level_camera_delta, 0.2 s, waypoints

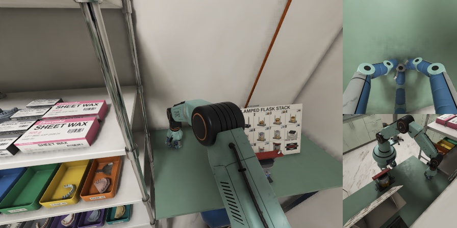R 20 647 534, 0 100 0, -63 0 77, 14, tips 0 -13 146, 13 10 144, -14 10 144. Base. Camera 663, 0 60 80, 100 0 0

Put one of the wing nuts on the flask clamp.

R506490497500500500486t500510495i493494496m506495497 B500500500
